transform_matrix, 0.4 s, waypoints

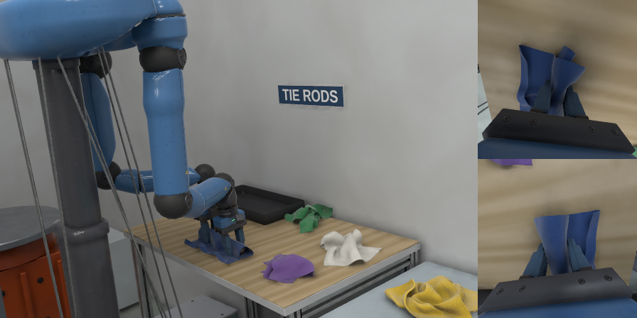R 343 -71 876, 11 0 -99, -99 2 -11, 41. L 349 72 879, 0 1 -100, 100 -2 0, 27. Base. Camera -632 -1452 1544, 58 78 -22, 79 -61 -9
right matrix: -0.021 -0.994 0.110 0.343 -1.000 0.022 0.000 -0.071 -0.002 -0.110 -0.994 0.876; gripper: 0.041
left matrix: 0.023 1.000 0.002 0.349 1.000 -0.023 0.008 0.072 0.008 0.002 -1.000 0.879; gripper: 0.027
base: 0.000 0.000 0.000

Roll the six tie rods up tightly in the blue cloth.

right matrix: -0.022 -0.995 0.102 0.335 -1.000 0.022 0.002 -0.071 -0.004 -0.102 -0.995 0.874; gripper: 0.058
left matrix: 0.014 1.000 0.008 0.349 1.000 -0.014 0.003 0.073 0.003 0.008 -1.000 0.877; gripper: 0.022
